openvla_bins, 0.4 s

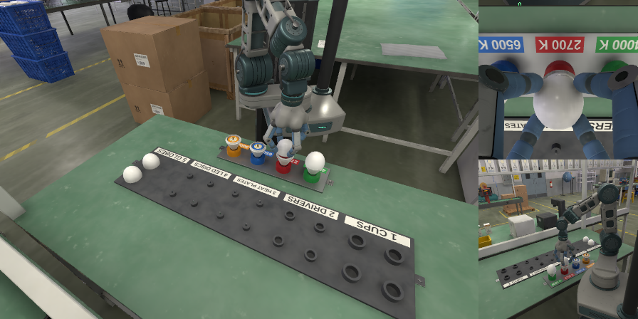R 151 -43 765, 2 75 66, 29 63 -73, 53, tips 0 -36 157, 37 0 157, 0 35 157, -35 0 157. Base. Camera 575, -3 -75 -66

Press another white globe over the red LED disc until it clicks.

129 128 129 128 128 128 60 128 128 128 128 128 128 128 128 128 128 128 128 128 128 128
